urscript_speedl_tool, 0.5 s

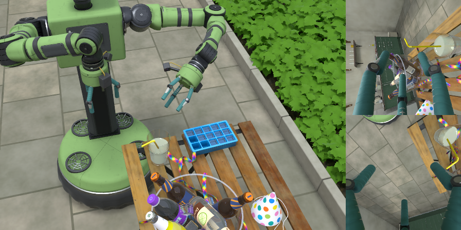R -225 852 897, 0 100 0, 97 0 26, 102. L 5 903 938, -56 38 -74, -27 76 60, 60. Camera 1862, 1 72 70, 100 -2 0

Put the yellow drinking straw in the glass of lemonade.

halt
